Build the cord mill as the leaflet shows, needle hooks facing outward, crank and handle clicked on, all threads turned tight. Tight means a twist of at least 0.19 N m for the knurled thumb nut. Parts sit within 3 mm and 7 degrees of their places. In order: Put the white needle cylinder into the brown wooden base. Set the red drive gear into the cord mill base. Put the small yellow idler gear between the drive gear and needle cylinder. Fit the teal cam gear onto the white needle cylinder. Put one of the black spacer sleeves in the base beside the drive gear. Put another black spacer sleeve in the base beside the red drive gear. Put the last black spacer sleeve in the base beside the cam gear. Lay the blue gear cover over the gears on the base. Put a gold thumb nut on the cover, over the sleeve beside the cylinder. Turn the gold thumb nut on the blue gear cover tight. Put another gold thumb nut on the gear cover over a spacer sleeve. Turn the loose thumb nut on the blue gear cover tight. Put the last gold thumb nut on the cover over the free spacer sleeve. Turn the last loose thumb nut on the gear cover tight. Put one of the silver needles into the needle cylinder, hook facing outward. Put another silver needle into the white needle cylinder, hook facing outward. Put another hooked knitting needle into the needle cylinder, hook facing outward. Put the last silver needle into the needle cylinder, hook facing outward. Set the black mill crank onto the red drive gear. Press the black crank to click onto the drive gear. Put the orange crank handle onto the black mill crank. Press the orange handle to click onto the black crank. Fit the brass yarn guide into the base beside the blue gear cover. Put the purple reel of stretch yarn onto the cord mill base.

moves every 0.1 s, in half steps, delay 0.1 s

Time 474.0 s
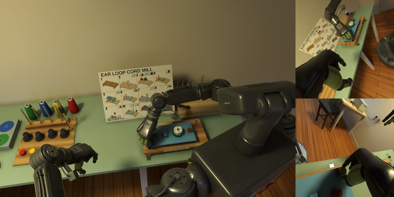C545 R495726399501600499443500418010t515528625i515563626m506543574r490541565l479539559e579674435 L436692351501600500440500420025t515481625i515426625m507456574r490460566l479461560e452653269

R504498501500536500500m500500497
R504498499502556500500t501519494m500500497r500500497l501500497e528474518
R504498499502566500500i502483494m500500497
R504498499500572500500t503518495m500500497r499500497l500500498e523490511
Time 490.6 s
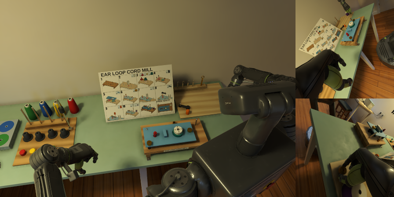C545 R617745474500600499440500420012t515527625i515564626m506544574r490540566l478539559e654670433 L436692351501600500440500420025t515481625i515426625m507456574r490459566l479461560e452653269

Rt501511497i502488496m500500497r500500497l501500498
Rt502516495i503482494
Rt502516495m500500497r500500497l501500497
Rt502517495m500500497r500500497
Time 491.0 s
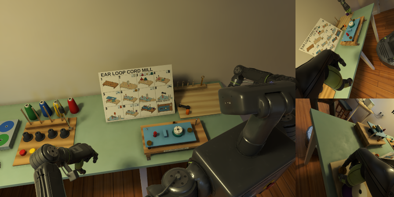C545 R617745474500600500440500420010t515528624i515562625m506544572r490540564l479539558e654670433 L436692351501600500440500420025t515481625i515426625m507456574r490459566l479461560e452653269

Rm500500497l500500498
R494492497m500500497r500500497l500500498
R481474491500498500500m500500497r500500497l500500498
R460460482500496500500e506478499
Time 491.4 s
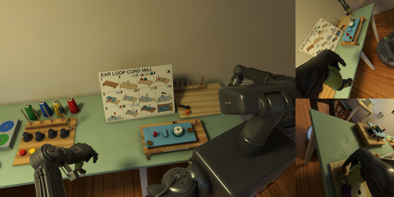C545 R616745473500600500440500420009t515529624i515562625m506544568r490540560l479539555e654670433 L436692351500600500440500420025t515481625i515426625m507456574r490459566l479461560e452653269

R431460470500492500500m500500497r500501497l500501498e495480507
R409468461500488500500e482488514
R401474458500488500500m500500497l500501498
R401476458500488502500
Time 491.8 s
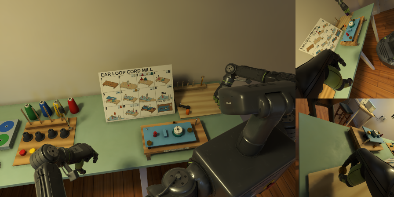C545 R600737467501600500445500416009t515529624i515562625m506544565r491541557l479540553e653667434 L436692351500600500440500420025t515481625i515426625m507456574r490459566l479461560e452653269

R399478458500488502500t503517495m500501498r499501499l500501499
R401480458500488500500
R401478458500488500500e442498524
R401476458500488502500r500501499l500501499e438492524
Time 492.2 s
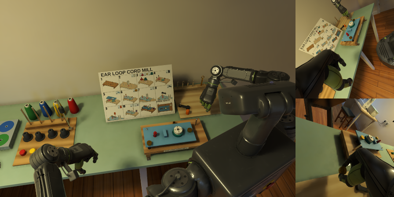C545 R578733458501600500453500412010t515529624i515562625m506545563r490542557l478541551e645667438 L436692351500600500440500420025t515481625i515426625m507456574r490459566l479461560e452653269

R401478458500488502500e434494521
R403478456500488500500e427498520
R403476456500488500500e423498516
R403478458500488502500e415500512
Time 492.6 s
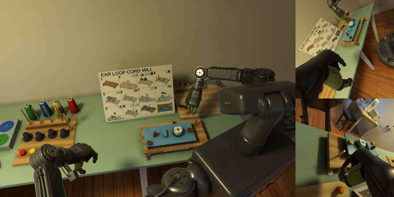C545 R556728449501600500461500408010t515529624i515562625m507545563r490543556l478542551e630666443 L436692351501600500440500420025t515481625i515426625m507456574r490459566l479461560e452653269

R403478458500488502500e412496508
R403478458500488502500e411496502
R403476458500488500500e406494495
R403478458500488500500e401492488
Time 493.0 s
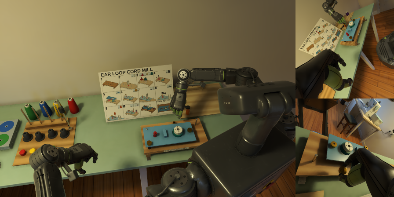C545 R535724440500600500470500405010t515529624i515562625m507545563r490543556l478542551e611665445 L435692351501600500439500420025t515481625i515426625m507456574r490460566l479461560e452653269

R403478456500488502500
R405478456502488502500
R405476458502490500500
R405480458500490500500e388490452
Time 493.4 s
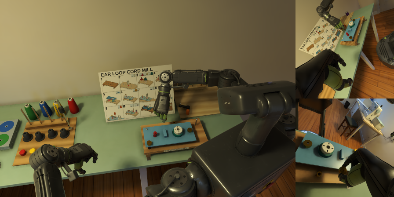C545 R513720431501600500479500402010t515529624i515562625m507545563r490543556l478542551e589664441 L435692351501600500440500420025t515481625i515426625m507456574r490459566l479461560e452653269

R409486459500488502500e387490442
R422496465502490502500
R449512477502494500500
R475522488500496500500
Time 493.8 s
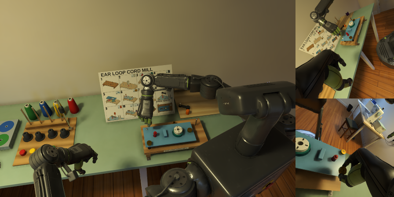C545 R494718423501600500486500401010t515529624i515562625m507545563r490543556l478542551e566663429 L435692351501600500440500420025t515481625i515426625m507456574r490459566l479461560e452653269

R495514495500498502500
R502502498
hold
hold
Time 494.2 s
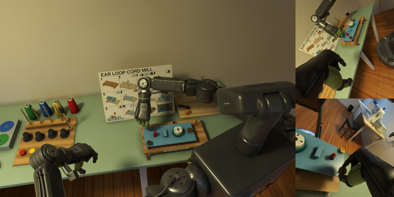C545 R492721422500600500488500401010t515529624i515562625m506545563r490543556l478542551e561665425 L436692351500600500439500420025t515481625i515426625m507456574r490459566l479461560e452653269

R502508498
R503516496502500500500
R504516499
R504512499
